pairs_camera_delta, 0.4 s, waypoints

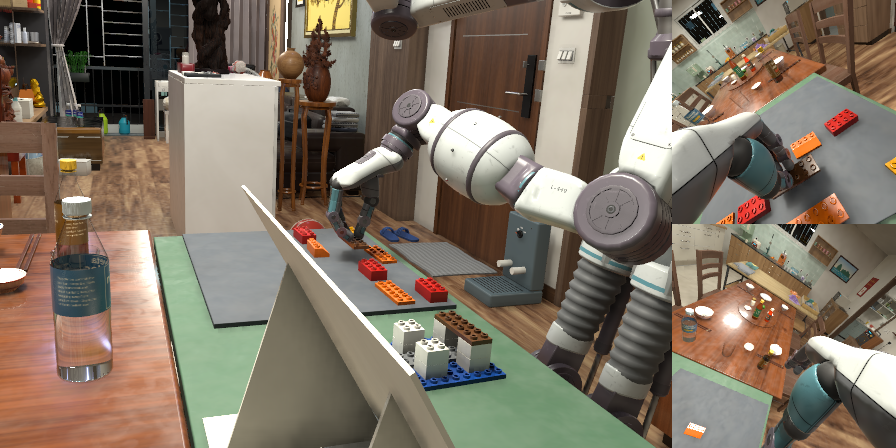R -88 -435 1210, -5 97 25, -98 0 -19, 119, tips 21 -14 152, 30 130 154, 6 130 155. L 34 11 1288, -4 97 26, 95 -4 30, 3, tips 21 -47 153, 33 -68 154, 9 -71 155. Camera 398, 5 -97 -25

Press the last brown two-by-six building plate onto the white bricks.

R: position x=+0 y=+0 z=+0 | L: position x=+26 y=+8 z=-137 rotation rx=-0.3 ry=-0.4 rz=-0.3 grip=-3 thumb thumb_x=+2 thumb_y=-14 thumb_z=-5 index index_x=-1 index_y=+6 index_z=-2 middle middle_x=-1 middle_y=+7 middle_z=-3
